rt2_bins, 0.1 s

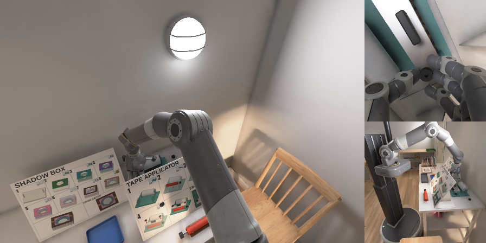R 586 375 96, -1 -1 -100, -100 7 1, 19, tips 0 -20 176, 30 11 175, 0 22 179, -30 10 175. Base. Camera 26 155 938, 77 -1 -64, -1 -100 0

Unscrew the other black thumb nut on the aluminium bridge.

0 128 128 128 128 128 128 248 128 124 130 128 127 128 128 134 130 128 127 128 128 128 128
